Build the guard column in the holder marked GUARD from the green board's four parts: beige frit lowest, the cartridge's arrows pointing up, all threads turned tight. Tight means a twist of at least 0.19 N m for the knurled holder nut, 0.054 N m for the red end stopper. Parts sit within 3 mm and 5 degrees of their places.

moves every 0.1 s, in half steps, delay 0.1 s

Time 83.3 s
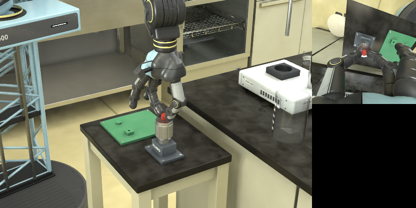C527 R505657560500600500431500572013t500481676i530595676m500518679r470604673e467521646

R498500500500416500500t500499500m500500499
R498500500500404500500t500496500i500502499m500504500r500502499
R500500500500402500500t500495500i500513493m500506500r500509494
R500500500502402500500i500520489m500504500r500515489
R500500500502404500500i500518490r500511492
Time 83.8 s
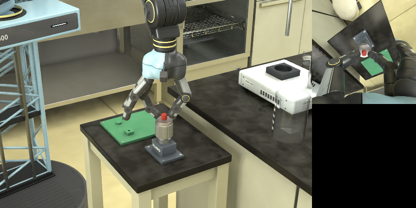C527 R505656560500600500400500501022t500477676i530602672m500522679r470609670e460516639

R498500498500404500500i500514491
R498500500500402500500i500511491r500505496
R500500500502402500500i500508493r500505496
R500498500502400498500m500499500r500505496
R500498500502400498500r500505495
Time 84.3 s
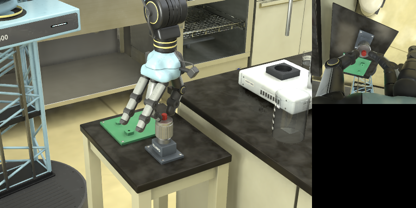C527 R505657559499600500438500421024t500475676i530623659m500523678r470619662e452512629

R500500500500398500500r500505496
R500500500500398500500i500501499
R500500500502398500500
R498498498502400500500r500504496
R500500500502400500500
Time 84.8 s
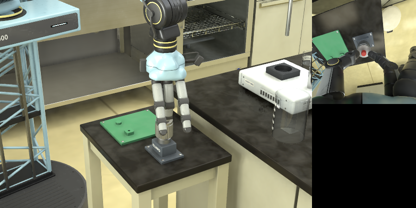C527 R505656559500600500529500404023t500475676i530624657m500522678r470622659e444510619

R500500502500398498500
R500500500500398498500r500504496
R500500500502398500500
R500502502502398500500
R500500500502398500500
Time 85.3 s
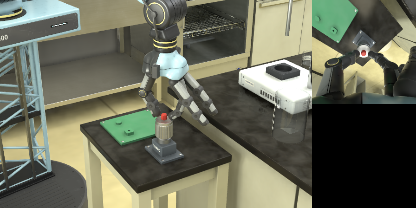C527 R505656560500600500595500468023t500475676i530625657m500522678r470621660e436510610

R498498500500398500500
R500500500500400500500
R500502502502400498500
R500500500502402498500
R498500500500402500500
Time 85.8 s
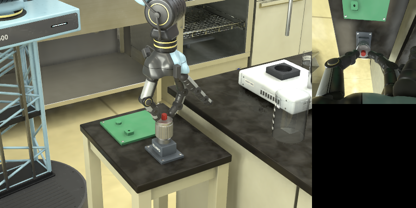C527 R505656560500600500582500558023t500475676i530625657m500522678r470621660e427512600

R500500502500402500500
R500500502500404500500
R498500498502404500500
R498500500502404500500
R500500500500402498500
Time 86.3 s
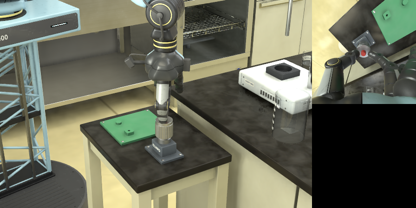C527 R505656560499600500505500600023t500475676i530625657m500522678r470621660e420516590

R500502502500402498500
R498502500500404500500
R500500500502406500500
R500500500502426500500
R500500500500462498500
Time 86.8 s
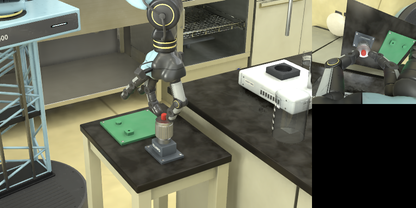C527 R505656560500600500426500567023t500475676i530625657m500522678r470621660e412522581

hold
R500498500500500500500
hold
hold
R500500500500502500500t500504500m500496500r500503497
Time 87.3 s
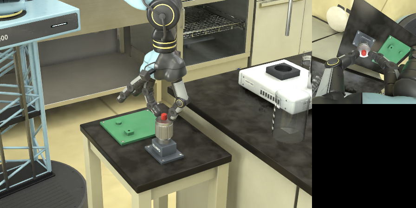C527 R505656560500600500419500559023t500475676i530625657m500522678r470621660e411523579

R500500500500504500500t500506500m500494500
R500500500500506500500m500494500
R498500500500506500500t500506500m500494500
R498500500500506500500t500502499m500496498
R500500500500506500500t500506497i500496504m500490495r500502498
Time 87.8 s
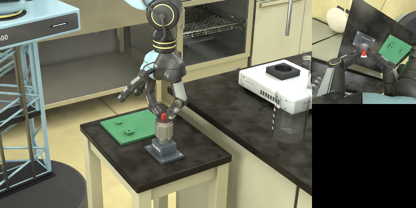C527 R505656560500600500422500562013t500480677i530625657m500516679r470620661e411523579

R500500500500508500500t500510495i500493506m500484492r500498502
R500498500500518500500t500512495i500493506m500483492r500494505
R500498500500548500500i500492506m500483493r500493506
R500498500500578500500i500492506r500492506
R500498500498592500500i500492506r500494504
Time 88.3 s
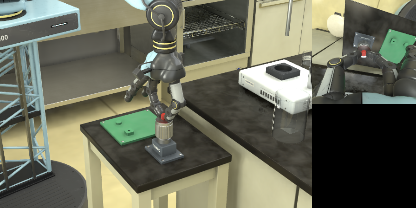C527 R505657560500600500441500581010t500481675i530616664m500515678r470613666e412521581

R500498500498596502500i500492505r500495503
R500498500500598502500i500492505
R500498500500598500500i500492505r500495503
R500496500500598500500i500492505r500494503
R500496500500600500500
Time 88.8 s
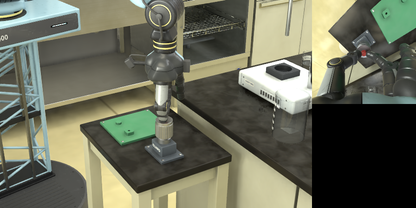C527 R505657560500600500527500596010t500481675i530604672m500515678r470606671e420515591

R500498500500600502500i500496502r500496502
R500496500498600502500r500495502
R500496500498598502500
R500496500500598500500i500498501r500495502
R500496500500600500500
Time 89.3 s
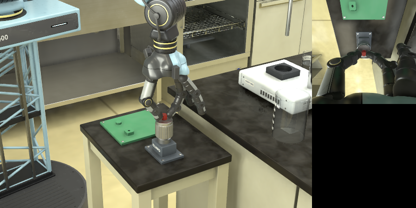C527 R505657559500600500593500536010t500481676i530599675m500515678r470597675e428512601

R500496500498600500500
R500496500498600500500
R500496500500600500500
R500496500500600500500
R500496500500600502500
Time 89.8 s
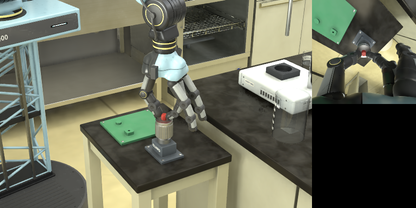C527 R505657559500600500584500447010t500481676i530597676m500515678r470596676e436510610

R500496500500598502500
R500496500500598500500
R500496500498600500500
R500496500498600500500
R500496500500600500500
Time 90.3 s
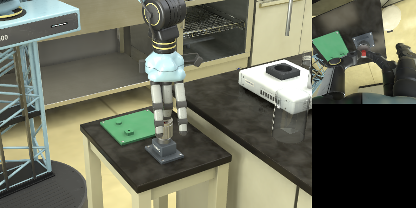C527 R504657559500600500508500400010t500481676i530597676m500515678r470596676e444510619

R500496500500600500500
R502496498500600502500
R502494500498598502500
R500496500498598500500
R500496500498600500500
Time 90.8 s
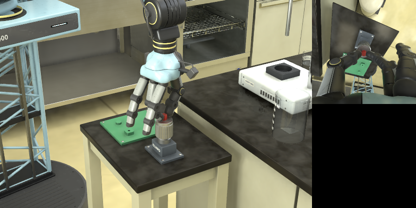C527 R504657560500600500425500434011t500482676i530597676m500515678r470596676e452512629

R500496498500600500500
R500496498500600500500
R500496500500598500500
R500496500500592500500
R500496500500582502500
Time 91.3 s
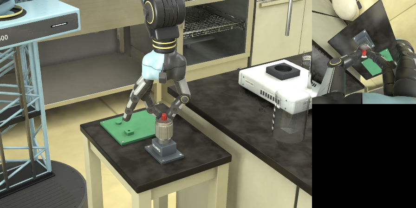C527 R505657559501600500402500520010t500483675i530597676m500516678r470596676e460516639

R500496502500570502500
R502498504500556500500
R502498504500532500500
hold
hold
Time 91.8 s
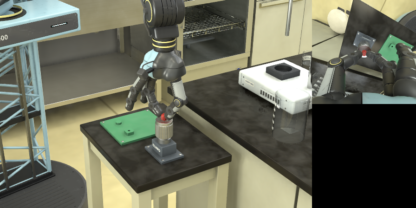C527 R504656559500600500423500564009t500483675i530597676m500516678r470596676e465520645

R500500502500510500500m500480491r500499501
R502500502500522500500
R502500502500526500500m500479490
R502500502500524500500r500499500
R502500502500514500500
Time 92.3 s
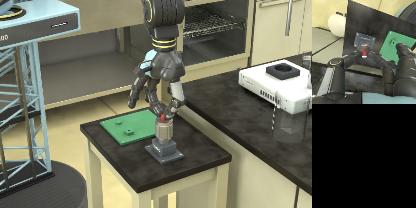C527 R504656559500600500434501575009t500484675i530597676m500516678r470595677e467521646

hold
R502502500502500500500
hold
hold
R500500500500500500500
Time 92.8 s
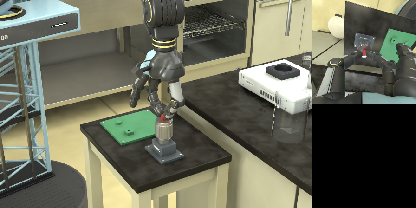C527 R504656559500600500438500578009t500484675i530597676m500516678r470594676e467521646

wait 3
R502502500500496500500t500508497m500482492
R502498502500494500500t500503499m500492497
R502484502t500499500m500500501
R502466502m500501500
R500442500t500498500
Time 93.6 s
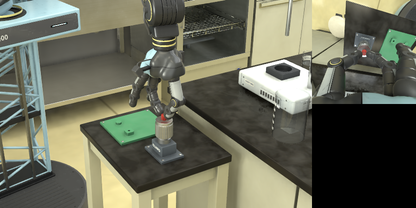C527 R505655560500600500436500577008t500484675i530597676m500515678r470594676e467520647

R498428500t500495501i500511494m500505500r500513494
R498422500500502502500t500491501i500516490m500508500r500520489
R500426500t500488501i500516490m500510500r500523486
R500442500502502500500t500487501i500515490m500511500
R498460500t500487500i500513490m500512500r500511491
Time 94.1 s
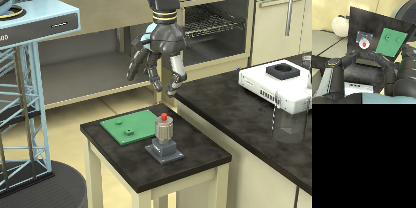C527 R505637560500600499437501578024t500476676i530611668m500523678r470613667e461512651

R498480500t500490500m500509500
Ri500505495r500504496
Rt500497500r500505496
hold
Ri500501499
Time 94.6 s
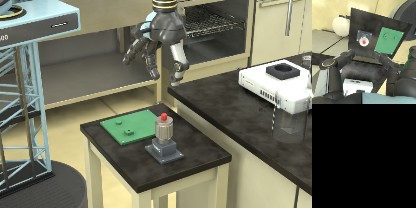C527 R504631560500600500437500578049t500463676i530623658m500535678r470621661e459510652

hold
Ri500501500
hold
hold
hold
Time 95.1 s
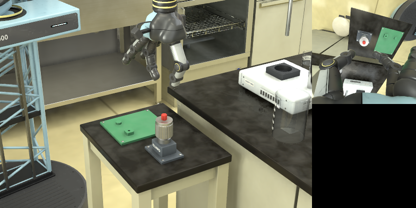C527 R504632560500600500437500578049t500462676i530626656m500535678r470625657e459510652

hold
hold
hold
hold
hold
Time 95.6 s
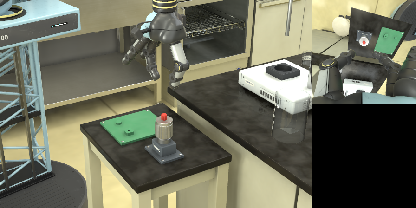C527 R504632560500600500437500578049t500462676i530625657m500535678r470625657e459510652

hold
hold
hold
hold
hold
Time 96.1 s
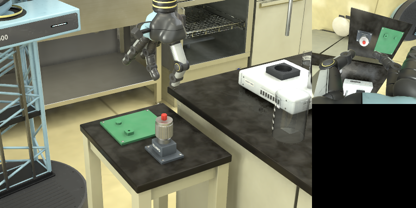C527 R504632560500600500437500578049t500462676i530625657m500535678r470625657e459510652

done
